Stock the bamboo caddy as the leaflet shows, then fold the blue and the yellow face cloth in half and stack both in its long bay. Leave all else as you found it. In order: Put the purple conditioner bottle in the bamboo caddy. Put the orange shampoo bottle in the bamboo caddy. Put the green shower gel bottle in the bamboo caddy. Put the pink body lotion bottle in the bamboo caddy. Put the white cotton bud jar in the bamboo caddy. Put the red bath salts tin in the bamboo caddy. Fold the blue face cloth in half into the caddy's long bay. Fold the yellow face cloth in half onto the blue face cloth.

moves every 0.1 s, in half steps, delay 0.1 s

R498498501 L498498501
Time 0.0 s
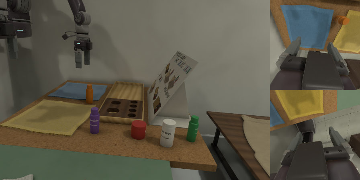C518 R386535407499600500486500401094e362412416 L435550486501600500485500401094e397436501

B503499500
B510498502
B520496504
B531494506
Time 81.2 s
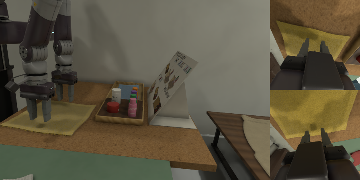C518 R422581392500600500599500488040e443457383 L428581439500600500599500488040e423455446

hold
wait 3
R499498504 L497498507
hold
hold
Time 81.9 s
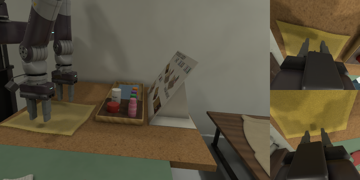C518 R422581392500600500599500488040e443457383 L428581439500600500599500488040e423454446

hold
R496500503 L498502502
R494514509500502500500 L497516509498504500500
R493528516502504500500 L497530517
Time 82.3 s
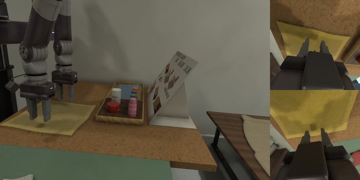C518 R422581393500600500599500487040e443457384 L428581440500600500599500488040e423455447

R493530518 L495532517498504500500
R494524513500502500500 L496528513
R497516507 L497518507498502500500
R496508503 L496508503
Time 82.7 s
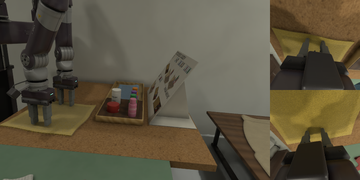C518 R421587396500600500599500485040e445465385 L428588442500600500599500485040e422461449

R498504502
R498504502
R498504500 L497504505
R498504502
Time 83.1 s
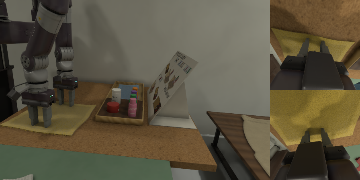C518 R420588396500600500599500485040e445466386 L428588442500600499599500485040e421462451

hold
R498502500500500500492 L496504503500500500492
hold
R500504498500500500492 L498504500500500500492
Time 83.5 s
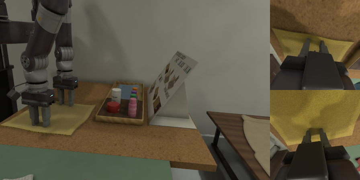C518 R420588396500600500599500485033e445466385 L427588442500600499599500485034e421462451

L498504500
R500502500500500500492 L498502500500500500492
hold
R500504500500500498492 L500504500500500500492
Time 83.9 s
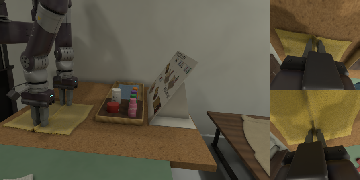C518 R420588396499600501599501485019e445466385 L427587442500600499599500486022e421462451

hold
R500502500500500500495 L498504500500500500494
hold
R500504500500500500497 L498504502500502500496
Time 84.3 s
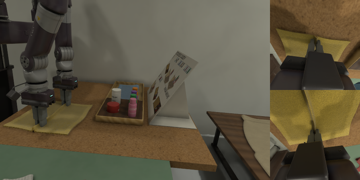C518 R420588396500600501599500485006e445466385 L427588442500600499599500486010e421462451

hold
L498504502500500500497
R498502500 L498502502
R498492500498500500497 L498492502
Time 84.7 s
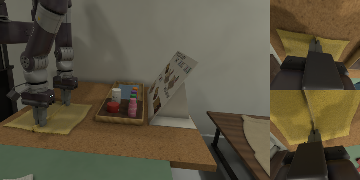C518 R420588396500600501599500485004e445466385 L428588442500600499599499485005e421462451

R498478500 L498480502
R498462500 L498462500
R496452503 L496452503
R496456503 L496456503
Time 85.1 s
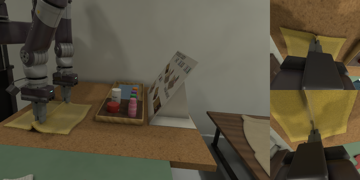C518 R420583395500600500599500485004e444462385 L428582442500600499599500485004e420458452

R498468502 L496470503
R500484500 L498484502
hold
hold
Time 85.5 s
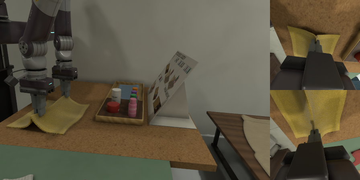C518 R420578395499600500599501485004e443455386 L427577442500600499599500485004e420451452

R498498502
hold
R498496502 L498496502
R501484506500500498500 L501486504502500500500
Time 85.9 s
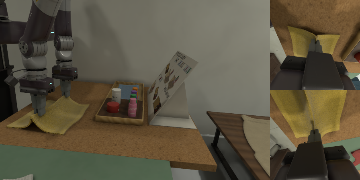C518 R420578395499600500599501485004e443455386 L427577442500600499599500485004e420451452

R504468509 L503470508
R505444515 L504446513502500500500
R508424521 L508426519
R511416528500498500500e465402553 L513416526
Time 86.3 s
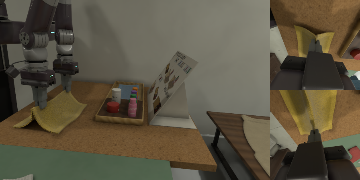C518 R422569397500600500599500485004e442448389 L428569444500600500599500485004e420445454

R517420538e451404566 L519420535e499458527
R528434556500498500500e458422583 L528434554500498502500e514440552
R541452570e476446590 L537452570500496500500e524456563
R550474584502496500500e490470591 L544474584e532476565
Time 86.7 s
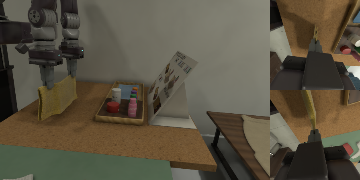C518 R426554406501600499599499486004e434428403 L433554452500600500599500486004e421430463

R553488590502496500500 L548488587502496500500e540488562
R553496590502496500500 L549496589e542494565
R553498590502496500500 L547498591502496500500e539500568
R553496590502496500500 L547498589
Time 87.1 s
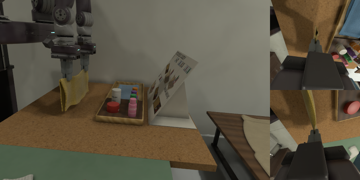C518 R438552424501600499599499489004e433424422 L443551470500600500599500488004e428427477

R551496590502496500500 L547496589500496500500
R555494590500496500500 L548496587500496500500
R557494589 L549498589502496500500
R553496590500496500500 L547500589502496498500
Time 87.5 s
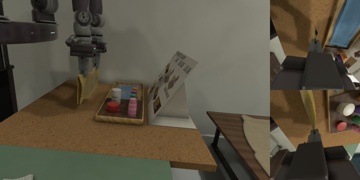C518 R449551442500600499600500491004e432426435 L453551489499600499600501491004e435426492

R551498590502496500500 L546498587
R551498588502496500500 L548496587502496500500
R552498586502496500500 L548498587502496500500
R554498584502496498500 L550500584502496500500
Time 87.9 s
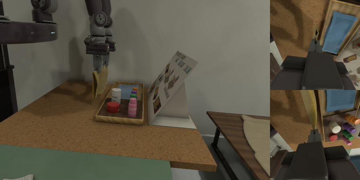C518 R460551461500600499600500493004e432430445 L463550507499600500600501493004e439428506

R555502577502496498500 L550504576
R556518551 L554518551502498498500
R557532524 L555532525
R558540504501498496500 L556542506501498496500
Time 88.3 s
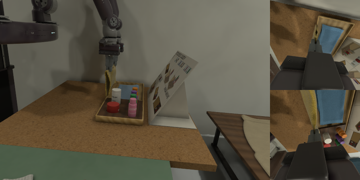C518 R472554475500600499600500495004e435438452 L474553521500600500600500495004e443432516

R556542496501498492500 L557542498501498492500
R554542494500500488500 L554542494500500490500
R554542494500500488500 L554542494500500488500
R554542494500500488500 L552542495499500486500
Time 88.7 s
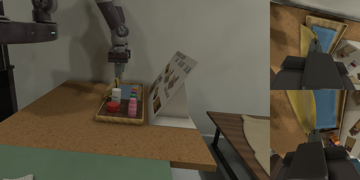C518 R483562475505600499600495495004e440450453 L486562521504600500600496495004e449443517

R554542494499500486500 L552542495499500486500
R552540493499500486500 L552540495499500486500
R552540493499498486500 L550540495500500488500
R550540495502500487500 L548540495500500488500
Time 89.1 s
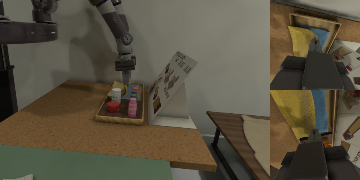C518 R494571474512599499599488495004e444462452 L497571521512599500599488495004e453453517

R548540495500500488500 L548538495500500488500
R540532495500500488500 L542532496500498488500
R530522495500500490500 L530524497498498490500
R515512495 L514512497499500494500
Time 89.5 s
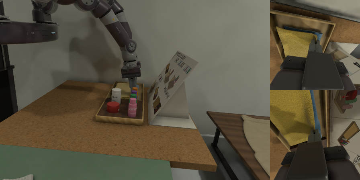C518 R504579474519598499598480496004e446474451 L506579520519598500598481495004e456464516

L504502497
hold
L498498498500500498500
hold
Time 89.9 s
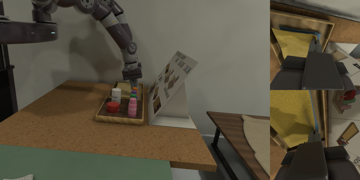C518 R505580474521598499598479495004e446477451 L508580520520598499598480495004e456466516

L500498498
hold
hold
R499498496 L497496496
R499498494 L499496494
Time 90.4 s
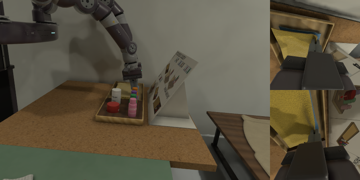C518 R505580473521598499598479495004e446477451 L508580520520598499598480495004e456466516

hold
hold
hold
R498496498500500498513 L498496498500500500513
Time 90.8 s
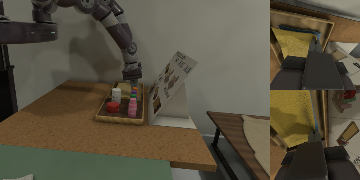C518 R505580473521598499598479495004e446477451 L508580520520598499598480495004e456466516

R498492498 L498492498
R498482498 L498480498
R498470498500498500500 L498468498500498498500
R491450497500498502500 L490450500500498500500
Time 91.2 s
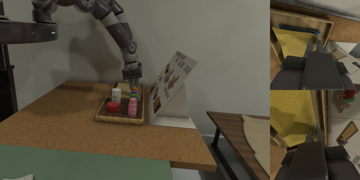C518 R505579473521598499598479495017e446475451 L508578520520598499598480495017e456465516

R477436498501500504540 L478436500500500502540
R445434500501500506540 L445434502501500506540
R413444502500500510540 L415442501500500510540
R395450503500500512537 L397450502501500514537
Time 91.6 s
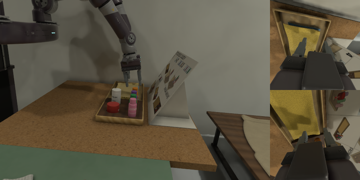C518 R500567473519598499598481496057e445461451 L503567520519598499598481496057e453452516

R389454504501500514500 L391452504501500516500
R389454504501500516500 L389454506501500514500
R389456502501500516500 L389454504501500514500
R393456503501500514500 L393456503501500516500
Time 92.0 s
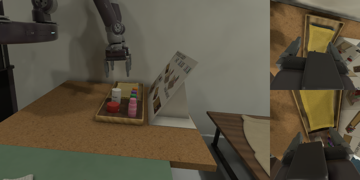C518 R479557474511599500599489496094e437443453 L481557521511599499599489496094e445437517

R399460502501500514500 L401458504501500514500
R423470502500500512500 L425468501502500510500
R449480501499500508500 L449480501501500508500
R475490498 L475490498
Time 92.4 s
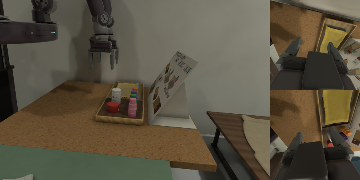C518 R459549475503600500600497496094e428432454 L462549522503600500600497496094e437426518

L492496499
R496498499500500502500
hold
R498498498
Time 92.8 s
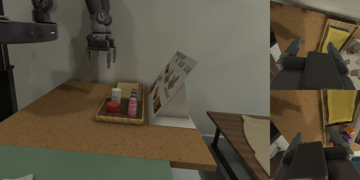C518 R456548475501600500600499496094e427430454 L459548522501600500600499496094e436425518

hold
hold
hold
hold
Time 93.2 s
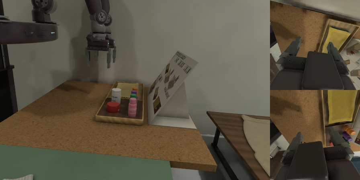C518 R456548475500600500600500496094e427430454 L459548522500600500600500496094e436425518

hold
hold
hold
hold
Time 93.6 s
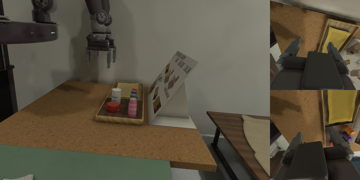C518 R456548475500600500600500496094e427430454 L459548522500600500600500496094e436425518

hold
hold
hold
hold
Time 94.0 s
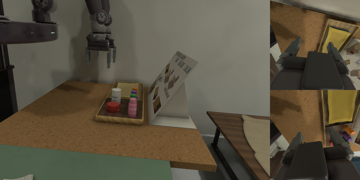C518 R456548475500600500600500496094e427430454 L459548522500600500600500496094e436425518

done
